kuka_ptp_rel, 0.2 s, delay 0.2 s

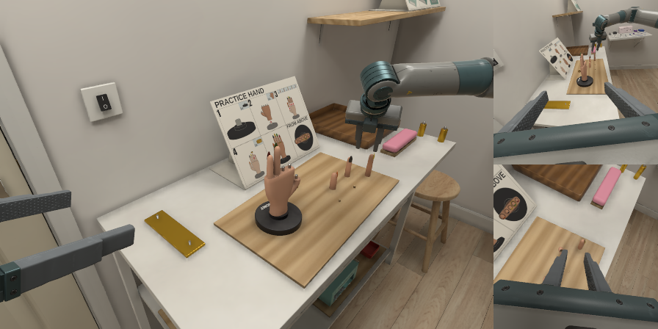R joints 111 69 -107 115 -110 102 114, 554 -538 149, 16 -48 -86, -95 -31 0, 38. L joints 54 42 -12 102 -70 85 -29, 609 210 311, 18 -92 -36, -98 -19 0, 128. Torso joints 580. Base. Camera 257 271 555, 61 -61 -51, -72 -70 -3

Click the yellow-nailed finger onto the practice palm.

R: PTP_REL {A1 -0.43, A2 0.34, A3 -0.05, A4 -0.08, A5 -0.53, A6 -0.51, A7 -0.33}
